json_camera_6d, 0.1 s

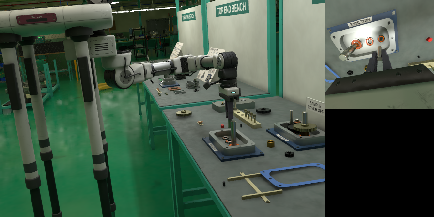R 271 29 1376, 9 97 24, -15 -22 96, 14. Base. Camera 1309, -9 -97 -23
{"arm": {"position": [0.271, 0.029, 1.376], "rotation": [-0.984, 0.124, -0.127, -0.152, -0.221, 0.963], "gripper": 0.014}, "base": [0.000, 0.000, 0.000]}

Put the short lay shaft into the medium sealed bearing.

{"arm": {"position": [0.262, 0.052, 1.346], "rotation": [-0.984, 0.123, -0.127, -0.152, -0.218, 0.964], "gripper": 0.000}, "base": [0.000, 0.000, 0.000]}
